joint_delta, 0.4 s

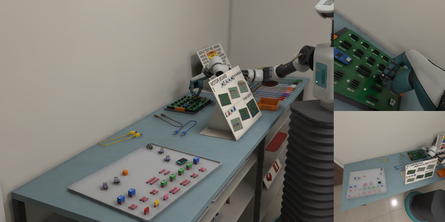R joints 18 58 88 33 -70 42, 495 -616 65, 6 -2 -100, 76 -65 6, 11, tips 15 33 125, 24 58 126, 6 59 125, -10 42 57, -21 41 52. Torso joints 280. Base. Camera 1176 1590 722, -21 -92 -31, -97 22 0

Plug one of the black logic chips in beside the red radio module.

R516477477489494482489t501508498i499496499m500497499r500499500l500500500 B500500500
